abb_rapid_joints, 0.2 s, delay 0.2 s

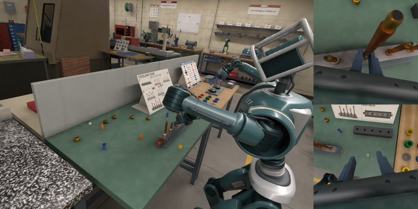R joints 74 101 -50 119 -77 72 2, 400 -404 265, 58 21 -79, 35 -94 1, 50. L joints 103 18 -117 120 -136 63 99, 451 -7 70, 62 -22 -76, -34 -94 0, 15. Torso joints 373. Base. Camera 117 829 586, 46 -78 -42, -83 -54 10
T_ROB_R: MoveAbsJ [73.9,100.8,-49.6,119.4,-76.5,71.6,1.8], vmax, fine, tool0;
T_ROB_R: g_MoveTo 50.0;
T_ROB_L: MoveAbsJ [103.3,18.2,-117.0,119.7,-135.6,63.5,99.4], vmax, fine, tool0;
T_ROB_L: g_MoveTo 15.0;
Set_torso [373.2];
Set_base [0.0,0.0,0.0];

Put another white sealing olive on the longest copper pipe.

T_ROB_R: MoveAbsJ [73.8,100.8,-49.8,119.4,-76.6,71.3,1.7], vmax, fine, tool0;
T_ROB_R: g_MoveTo 36.0;
T_ROB_L: MoveAbsJ [103.5,17.6,-117.7,119.2,-135.1,63.0,99.3], vmax, fine, tool0;
T_ROB_L: g_MoveTo 50.0;
Set_torso [374.4];
Set_base [-0.1,0.1,0.0];
